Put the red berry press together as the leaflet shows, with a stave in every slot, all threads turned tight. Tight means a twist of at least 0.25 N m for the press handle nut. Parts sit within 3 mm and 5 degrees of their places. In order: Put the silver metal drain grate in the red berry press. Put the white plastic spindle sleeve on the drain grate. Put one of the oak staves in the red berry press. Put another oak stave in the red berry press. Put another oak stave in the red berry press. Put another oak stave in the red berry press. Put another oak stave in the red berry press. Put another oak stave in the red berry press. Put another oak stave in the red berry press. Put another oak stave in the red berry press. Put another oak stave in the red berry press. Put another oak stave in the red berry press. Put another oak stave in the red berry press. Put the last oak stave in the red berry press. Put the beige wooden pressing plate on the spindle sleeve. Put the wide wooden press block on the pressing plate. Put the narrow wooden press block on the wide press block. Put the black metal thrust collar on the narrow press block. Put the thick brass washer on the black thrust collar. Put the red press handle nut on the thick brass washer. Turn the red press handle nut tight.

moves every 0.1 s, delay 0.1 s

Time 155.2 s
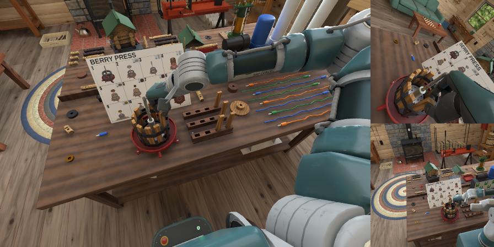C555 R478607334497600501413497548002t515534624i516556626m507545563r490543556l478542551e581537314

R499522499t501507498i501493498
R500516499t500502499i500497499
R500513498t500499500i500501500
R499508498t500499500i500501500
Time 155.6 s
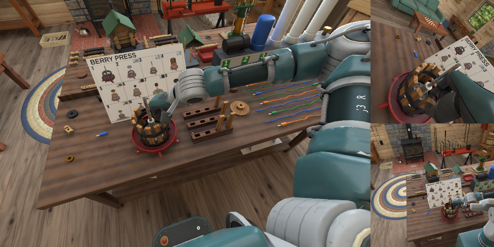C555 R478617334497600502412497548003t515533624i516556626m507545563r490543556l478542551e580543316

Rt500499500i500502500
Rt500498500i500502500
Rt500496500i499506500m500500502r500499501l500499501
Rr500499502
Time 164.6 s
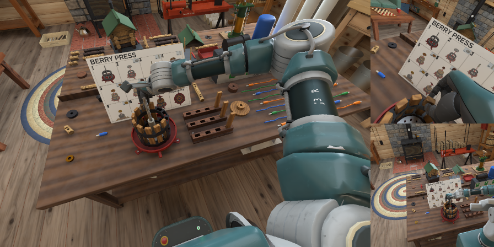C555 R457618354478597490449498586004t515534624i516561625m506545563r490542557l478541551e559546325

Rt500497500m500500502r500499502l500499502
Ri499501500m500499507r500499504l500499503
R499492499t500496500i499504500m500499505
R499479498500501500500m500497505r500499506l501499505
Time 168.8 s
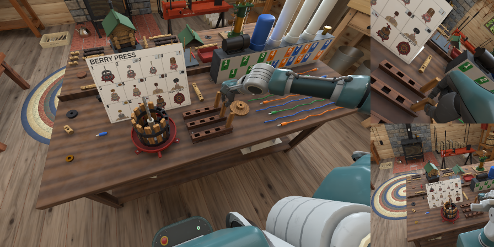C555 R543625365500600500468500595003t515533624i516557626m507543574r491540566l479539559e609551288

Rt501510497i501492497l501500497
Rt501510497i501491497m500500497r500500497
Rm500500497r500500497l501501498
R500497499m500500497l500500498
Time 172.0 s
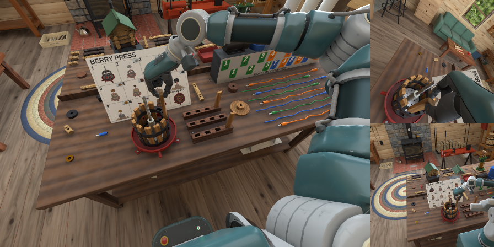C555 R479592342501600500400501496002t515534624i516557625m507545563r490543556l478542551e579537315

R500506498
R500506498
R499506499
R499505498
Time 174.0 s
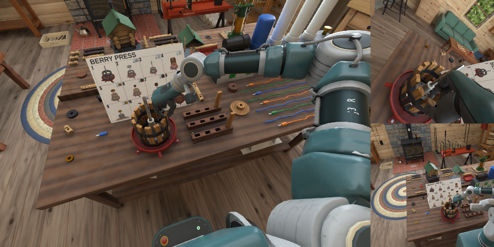C555 R480617341499600500400499495006t515532624i516559625m507545563r490543556l478542551e578548317

R500493499500501500500t499497500i499506500m500499507r500498506l501497503
R500480499500502500500t500497500m500500506r500499504l501498505
R504473502499506501500m500500503r500497504l500499503
R512474507498513502500m499498504r500498504l500500502
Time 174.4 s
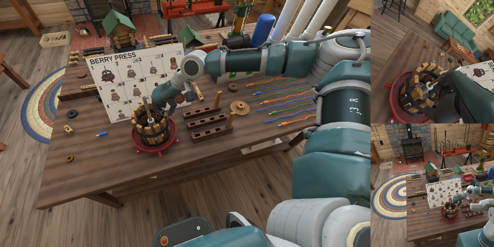C555 R480614341499600500400499497011t515528624i515565625m507544568r490541560l479539554e579546317

R522484513497517502500m499498504l500500502e520491486
R528495517497518502500m499500505e521495485
R530503520497519502500m500501502r500500502l501500502e521502485
R530505520497519501500r500501501
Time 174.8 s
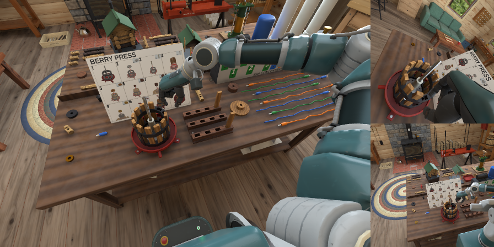C555 R488607347495600497402496518012t515527624i515566625m506542572r490539564l478539557e587543312

R530505519497518501500m500501501r500501501l500500502
R530505519497518502500
R531506519497519502500l500500501
R531505519497519501500
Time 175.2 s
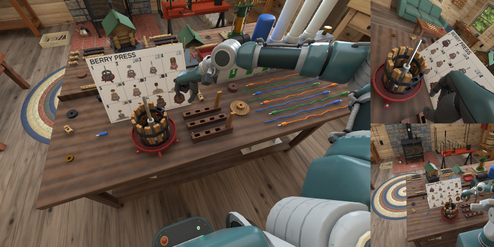C555 R501609355491599493410495544013t515527624i515566625m506544574r490540566l479539559e594545305

R530505519497518501500
R530505519497518502500e511502489
R531505519497518502500e509499490
R531504519498519501500e508501491
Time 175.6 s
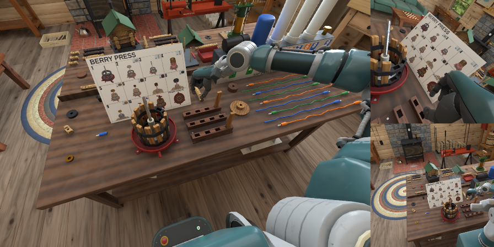C555 R513612364487599491426496567013t515527624i515566625m506544574r490540566l479539559e600547300

R530504519498519501500e507504492
R530505519497518502500e507503492
R530505519497518502500
R531505519497519501500
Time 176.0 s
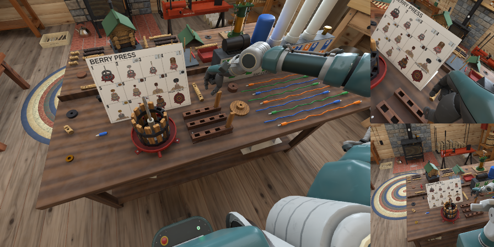C555 R527614372482598492446497584013t515527624i515566625m506544574r490540566l479539559e603547296

R526507516498517501500
R519511511498513501500
R510511505499508501500
R503506502
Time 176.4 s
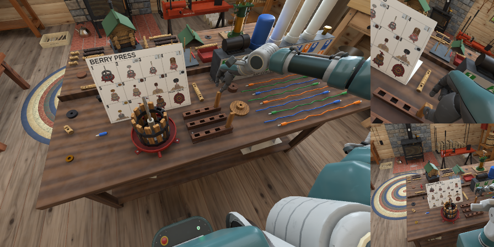C555 R537617379477597492468500595013t515527624i515566625m506544574r490540566l479539559e604548295

R500501499
R499499498500500499500
hold
hold
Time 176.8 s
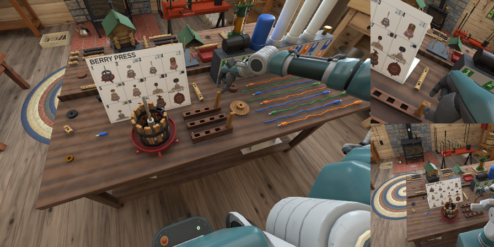C555 R539619380477597493471500596013t515527624i515566625m506544574r490540566l479539559e604549295

R498507499
R498514499t500502500i500497500
R498517498t500504500i501495500
R499513498i501495500
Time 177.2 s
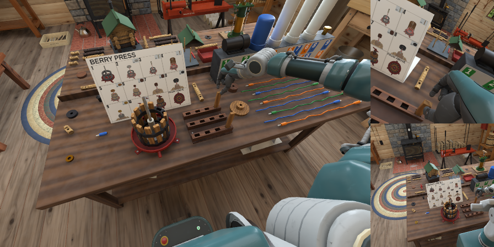C555 R538622380477597493471501596012t515527624i515566625m506544574r490540566l479539559e603549296

R499507498t500503500i501495500
Rt500503500i500495500
Rt500503500i500495500
Rt500503500i500495500
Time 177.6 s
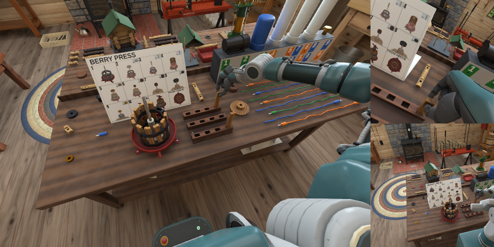C555 R538626380477597493471500596005t515532624i516559626m506544574r490540566l479539559e602550297

Rt500499500i500497500
Rt500503499i501495498m500500499
Rt501508497i502492496m500500497r500500497l500500498
Rt501511497i502492497l501500497
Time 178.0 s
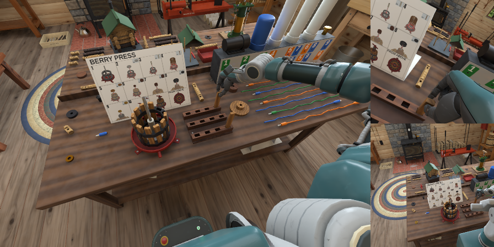C555 R538626380477597493471500596003t515532624i516556626m506544574r490540566l479539559e602550297

Ri501492497m500500497r500500497
Rm500500497r500500497l501501497
Rt501508498i501491497m500500497
Rm500500497r500500497l500500498
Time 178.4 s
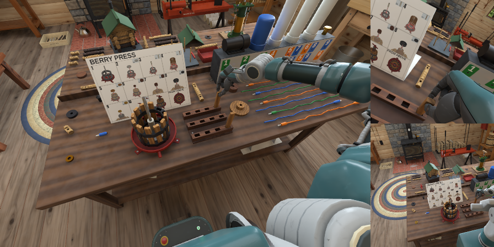C555 R538626380477597493471500596001t515534624i516556625m506544570r491540562l479539556e602550297

R499491499m500500497r499500497l500500498
R499477498e502493497
R495466496500502500500m500500497r500501498l500501498e503488495
R489463493500506500500e503489495
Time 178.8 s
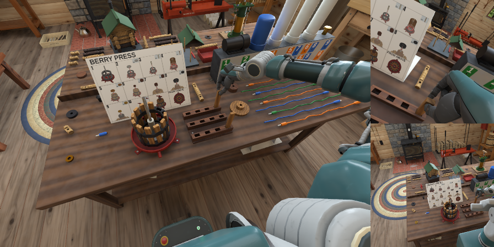C555 R538622380477597493471500596002t515534624i516556625m506544567r490540559l479540553e603549296

R481469489500510499500m500500497r500501498l500501498
R473478485500515499500
R468484482500518500500
R466486482500520500500t501509497m500501499r499502499l500501499
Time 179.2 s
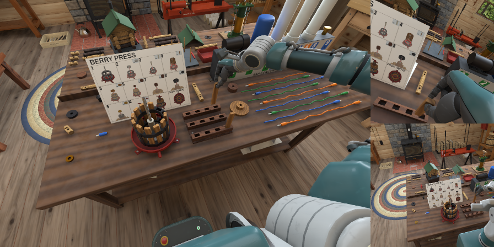C555 R531610377477597496484501599002t515534624i516556625m506544564r490541557l478541551e603545295

R467486482500520500500
R467486482500520500500e478487520
R467486481500520500500e476486521
R466486481500520500500e471484523
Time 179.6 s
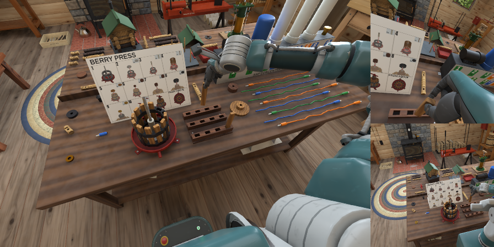C555 R518604370477597503513500599002t515534624i516556625m506545563r490543556l478542551e597541302

R466487481500520500500e466484524
R466486482500520500500e460483524
R466486482500520500500e458483522
R467486482500520500500
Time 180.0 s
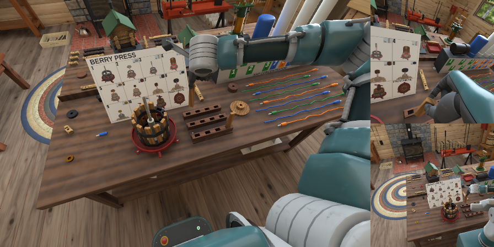C555 R504598363479597510541500591002t515534624i516556625m506545563r490543556l478542551e583534312

R467486481500520500500
R466486481500519500500
R466486482500519500500
R467487482500519500500e450490509
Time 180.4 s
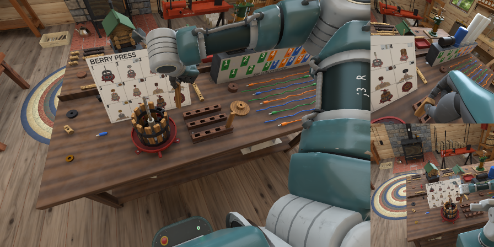C555 R491593356482597516565499576002t515534624i516556625m506545563r490543556l478542551e563528320

R471493484500518500500e455493506
R478504488500515500500e463498504
R488510492500510500500e476500502
R495506496500505500500
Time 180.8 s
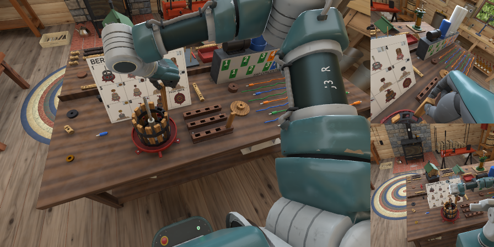C555 R480590350487597520582499557002t515534624i516556625m506545563r490543556l478542551e545525323

hold
hold
R500502499
R500505499
